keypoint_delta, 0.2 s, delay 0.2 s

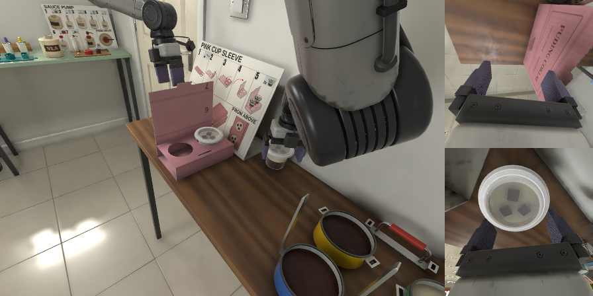R 208 372 493, 0 100 0, 100 0 -3, 94. L -147 233 660, 14 97 -18, 60 -23 -76, 94. Base. Camera 441, 5 59 80, 100 -8 0

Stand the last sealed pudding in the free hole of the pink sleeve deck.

R500500500521501499477501501 L500500500 B500500500
